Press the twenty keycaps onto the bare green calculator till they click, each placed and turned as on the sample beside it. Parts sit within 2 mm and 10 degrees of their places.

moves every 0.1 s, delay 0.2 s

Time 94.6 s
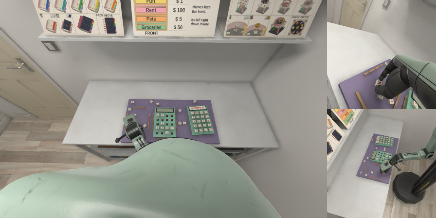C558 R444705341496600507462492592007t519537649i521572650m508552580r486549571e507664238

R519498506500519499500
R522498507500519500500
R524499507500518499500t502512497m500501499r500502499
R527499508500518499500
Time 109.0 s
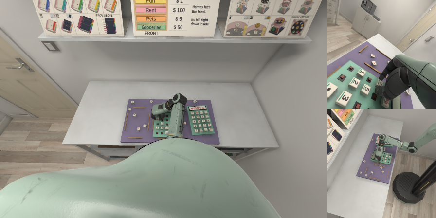C558 R488711361492600501401492507010t519535649i521575650m508553576r486552567e509658279

R498489500t501493500i499507500m500497504r500498506
R491489502t501495500m500499509
R481495505m500500506r500499506
R481503506m500501506r500499507
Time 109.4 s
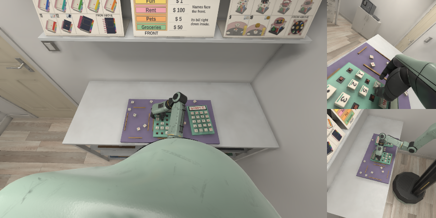C558 R488708361492600501401492507017t519530649i520581650m508552578r487550570e509658279

R491509503m500499504r500499506
R497506501m500499504r500499505
R498499499m499500503
R497499500
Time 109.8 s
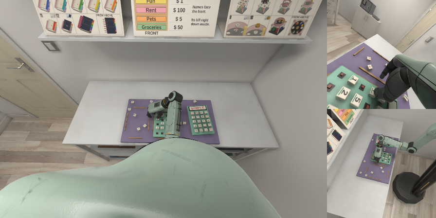C558 R482709363492600501401492507018t520530648i520583650m508551586r487549578e507657281

R498505500m500501502
R500508500m500501502
hold
hold
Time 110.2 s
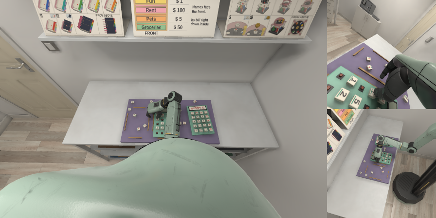C558 R481709363492600501401492507019t520529648i520583650m508552588r487549580e507657281

hold
R499499500
R498492500t499499501
R492488504501498501500t500501500i500499500
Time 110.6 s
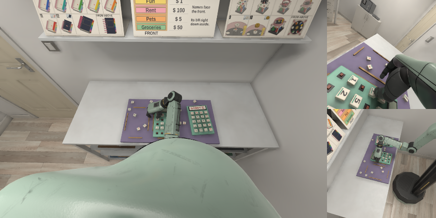C558 R481709363493600501400493507018t520531648i520583650m508552589r487549580e507657281

R484489509503495501500t501506499i501494499m500500498r500500498
R471492516503494501500t500502500i500499500m500501500r500499500
R460496522503494500500t500502500m500500501
R456497525503494500500t500505499i500496499m500500499r500500499
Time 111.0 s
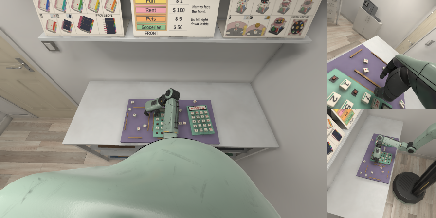C558 R476705366492600503400492502015t520532648i521580649m508552588r487549579e506657283

R456498525503494501500t499500500i500501500m500500501r500501501
R456499525504494501500t500504499i500496499m500500499r500501499
R456500524504495501500t500496501i500502501m500500501r500500501
R456502524504495501500
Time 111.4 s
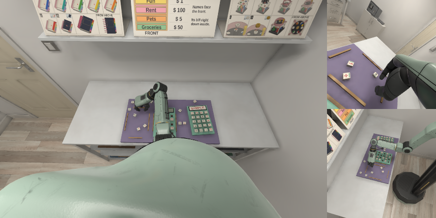C558 R457704377491599506401492492012t520535648i521580649m508552589r487549579e500651294

R458504524504494501500
R467512519504494501500
R479519512504495501500
R491514505
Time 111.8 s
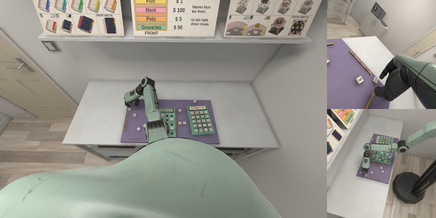C558 R438705388490599510402492483016t520532649i521581650m508552589r487548579e491642307

hold
hold
hold
R500501500500499500500
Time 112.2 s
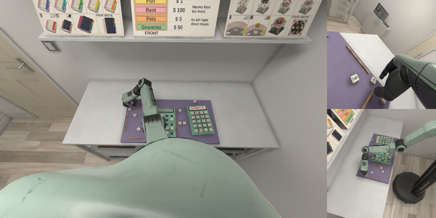C558 R434710390489599512403492479016t520532649i521581650m508552589r487548579e487636313

R496504498
R491510493500499500500
R490514491
R493515495
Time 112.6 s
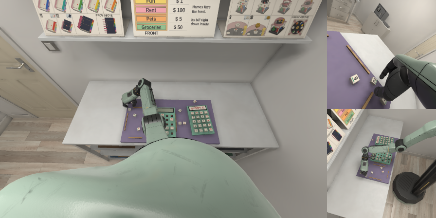C558 R433711389489599512403492478016t520532649i521581650m508552589r487548579e487636313

R496513498t500505500i500497500
R499510500t500506500i500495500
R500506501t500506500
Rt499505500i500495500
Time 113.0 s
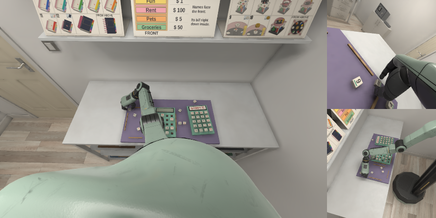C558 R430718387489599512403492478013t520534649i521580650m508552589r487548579e486636313

Rt499505500i500495500
Rt499504499i500497499
R499501500t500510497i501492497m500500497r500500498
R499497499t500515495i502488496m500500496r500500496
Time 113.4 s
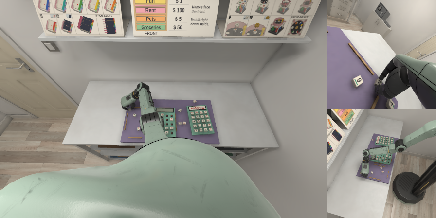C558 R430718388489599512403492478008t521536650i521575651m508552589r487548579e485635314

R499486500t501515495i502487496
R500474500t501512497i502489497m500500496r500500496
R503472499500504501500t501510497i502490497m500500496r500500497
R507479498500511501500t501511497i502488497m500500496r500500497
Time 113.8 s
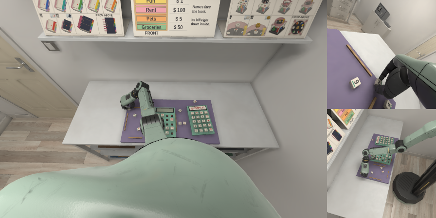C558 R430714387489599512403492478006t520539648i521574650m508552586r487548576e486636312

R513488496499517500500t502513496i502487496m500500496r500501497
R519495495499519500500t502514496i502486496m500500496r500501497
R520498495500519500500r500501497
R515498496500518500500m500500497r500501497
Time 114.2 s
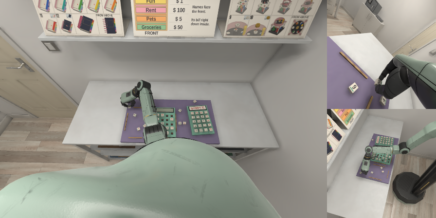C558 R434705386491599514400491496006t520539648i521574650m508553580r487549572e489644303

R509497498500514500500
Rm500501498r500501498
Rt501511497i501489497r500502499
Rt501510497i501490497m500501499
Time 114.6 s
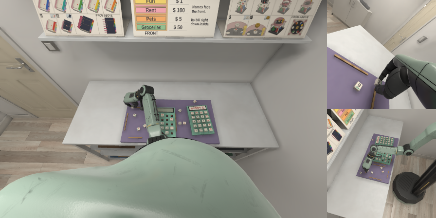C558 R440704385494599515402491520006t520539648i522574650m508553577r487550569e492652292

Rt501505499i500495499r500501499
B497500500
Rr500499500 B487500500
Ri501494498m500500501 B474500500
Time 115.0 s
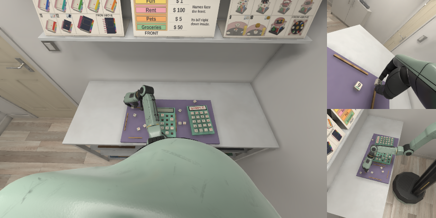C558 R440705385494599515402491520007t520538649i521575650m508554576r487552567e493652291

B462500500
B454500500
B450500500
B450500500
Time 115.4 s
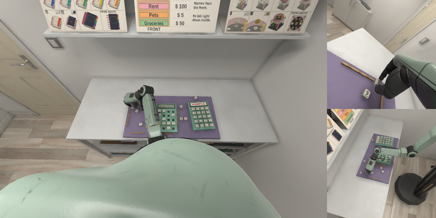C558 R440705385494599515402491519007t520538649i521575650m508554577r487551567e493652293

R501501501500501500500 B455500500
B465500500
B477500500
hold
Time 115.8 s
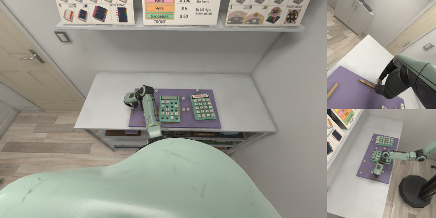C558 R440704385494599516402491520007t520538649i521575650m508554577r487551567e494652294

hold
R501502504
hold
hold
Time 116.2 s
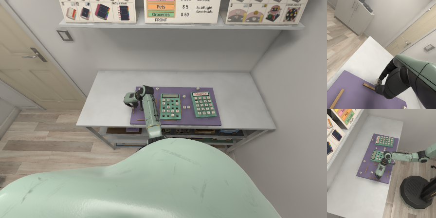C558 R440704385494599516402491520007t520538649i521575650m508554577r487551567e493652291

hold
hold
hold
R501501501500508500500
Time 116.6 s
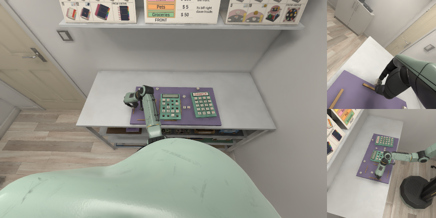C558 R440704385494599516402491520007t520538649i521575650m508554577r487551567e493652292

R501500499500516500500
R502499497500518500500t501507498r500500501
R504499498500518500500t501509498i501492498
R506501498500519500500t501510497i501491497m500500499r500501500
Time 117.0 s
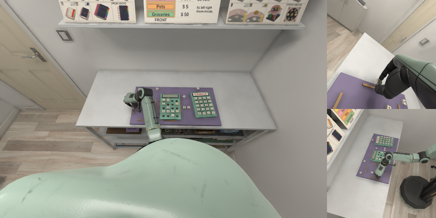C558 R440705385497599516407491535007t520538649i521575650m508554577r487551567e493654287

R507501499501519500500t501511497i501489497
R508500498501518500500t501513496i502488496
R510499497500518499500t501514496i502486496
R512499497500518499500
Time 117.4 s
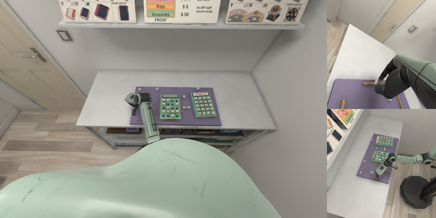C558 R443705384501599516421491560007t520538649i521574650m508554576r487552568e493657279

R513499497500518500500
R515500497500518500500
R516499497501519499500
R518499496500519499500
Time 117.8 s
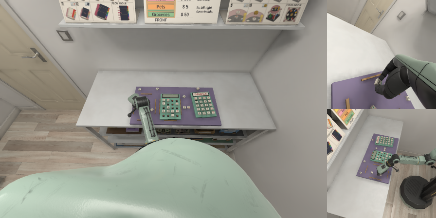C558 R449704383505599515441491580006t520539648i521574650m508554576r487552568e494660273

R519498496500518500500
R520499495500518500500
R521500495500518499500
R522500495500518499500
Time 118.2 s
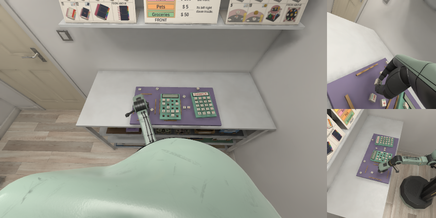C558 R457704381509599513466491593006t520539648i521574650m508554576r487552568e495661267

R522500496500519499500
R522500496500519499500
R521500496500518499500
R522500495499518499500
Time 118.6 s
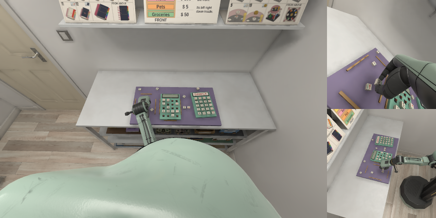C558 R467703379512599510494491599006t520539648i521574650m508554576r487552568e496662264

R522500495499519499500
R522500496500519499500
R522501496500518499500
R522501496499518499500
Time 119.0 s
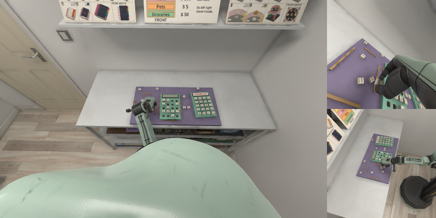C558 R477703377515599506522491597006t520539648i521574650m508554576r487552568e496662263

R522500496499518500500
R522500496499519500500
R522501495499519499500
R521501496499518499500
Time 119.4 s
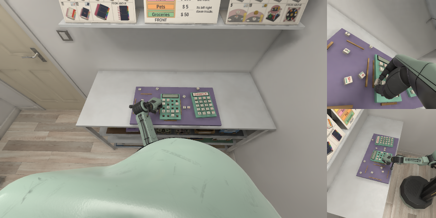C558 R487703375515599501548491587006t520539648i521574650m508554576r487552568e496662265

R520501496500518499500
R519501496500518499500
R517501497499518500500
R516502497499519500500
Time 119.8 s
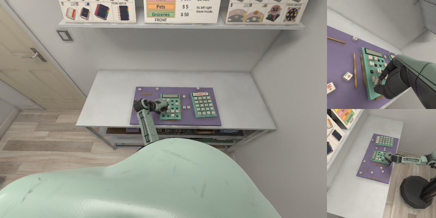C558 R496704373516599497571491570006t520539648i521574650m508554576r487552568e495661268

R514501498500519499500
R513501498500518499500t502511497i502489497
R512501498499518500500t502513496i502487496
R510502498499518500500t502511497i502489497
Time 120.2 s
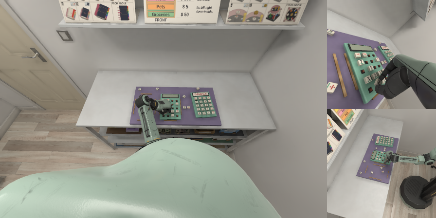C558 R503705371514599493588491547006t520539648i521574650m508554576r487552568e494659274

R508501499500518500500t501510497i501490497
R507502499500518500500t501511497i502489497
R505504499499518500500t501513496i502487496
R503505500499519500500t501511497i502489497
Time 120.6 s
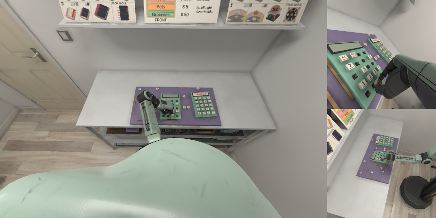C558 R507705370511599489597491521007t521538648i521574650m508554576r487552568e493656282

R502506500499517500500t501513496i502487496
R502504500500510500500t501514496i502486496
R501501500500503500500
Rt501511497i502489497
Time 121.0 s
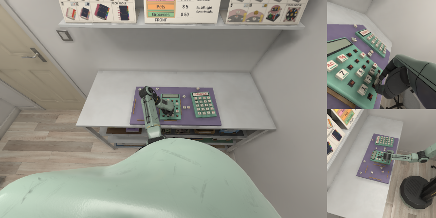C558 R508708370508599486600491495006t521539648i521574650m508554576r487552568e492652291

Rt501506498i501493498
Rt500505499i500495499
hold
R500502500m500500501
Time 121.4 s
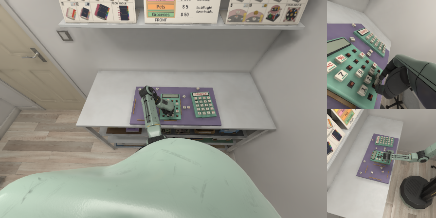C558 R508708370508599486599491494007t521538648i521574650m508554576r487552568e492652292

R499506498i501494498
R499509498
R500509499
R500506500t500503499i500497499
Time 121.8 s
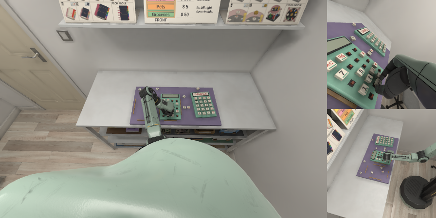C558 R508710369508599486599491494007t521538649i521575650m508554576r487552568e492652292

R500502500t500501500i500501501
R500500500t500500499
Rt500499500i500502501
R500500500i499502500
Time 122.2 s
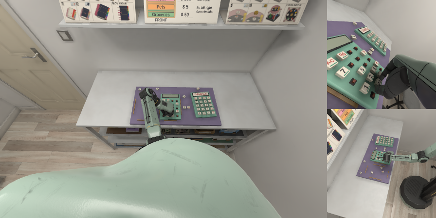C558 R508711370508599486599491494008t520537649i521574650m508554577r487552568e492652292

R499499500t500499500i499503500
R500495500t500495500i499507500r500500501
R503488500t500494500i499510500m500498504r500498505
R510488500i499506500m500499504r500497508
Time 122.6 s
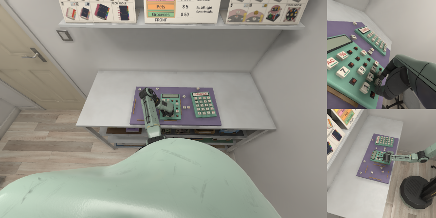C558 R508711369508599486599491494010t520535649i521576650m508554577r487552568e492652291

R519495499i500502500m500498509r500497508
R519503499t499499500m500500507r500499506
R509509499m500500503r500499504
R503507499i500499500m500500503r500500503
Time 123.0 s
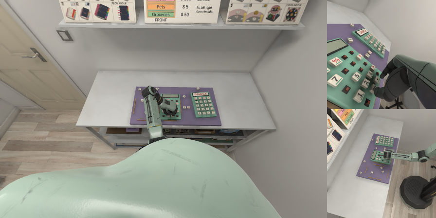C558 R513707369508599486599492494019t520530649i520584650m508552583r487549576e494653291

R502500499m499500503
R503500499499500499500
R502507499t501501500m500501502
R501509499
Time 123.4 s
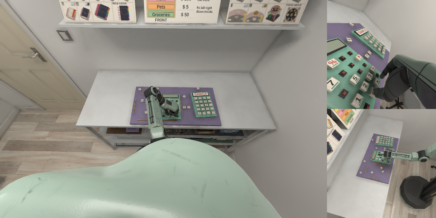C558 R515708369507599486599492494019t519529649i520583650m508551588r487549579e495653290

Rm500501501
Rt502502500
hold
hold
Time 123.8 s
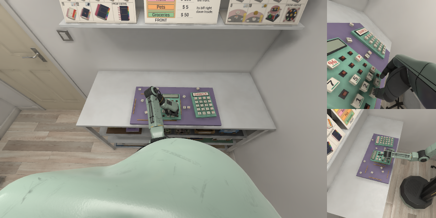C558 R515709370507599486600492494020t518529649i520583650m508552589r487549580e495653291

R501500498
R500493498499499498500t503500500i500501500
R492489501501495498500
R481490502503491499500t500499500
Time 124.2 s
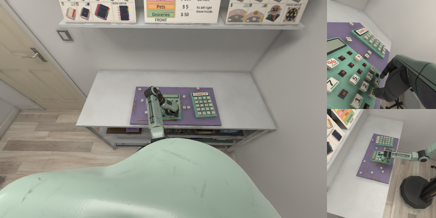C558 R515708369507599486600492494019t520530649i520583650m508552589r487549580e495653290

R466493502503489500500t499499500
R454495504503488500500
R449497505503488500500
R449499506503489501500
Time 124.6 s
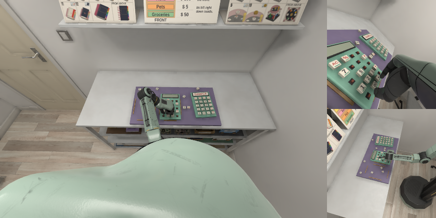C558 R504704371510599490599491508020t520529649i520584650m508553589r487549580e492654287

R449500506503489501500
R450501505503489501500
R450502505503489502500
R451505505503488502500
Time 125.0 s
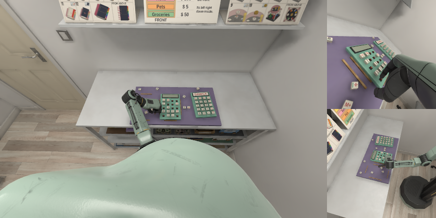C558 R482704373511599497596490525020t520529649i520584650m508553589r487549580e485654285

R463514503502488502500
R476520502502489502500
R489514501502494502500
R498505500
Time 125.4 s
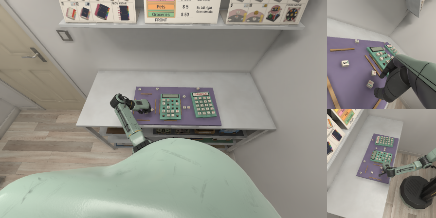C558 R464707375510599502591490539020t520529649i520584650m508553589r487549580e478652285

hold
hold
hold
hold
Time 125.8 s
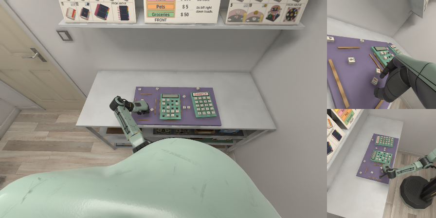C558 R461711375508600504589491544020t520529649i520584650m508553589r487549580e478653284

hold
R501499500
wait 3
R505506506500499500500t500503500i500497500
R510511512t500504499i500495499
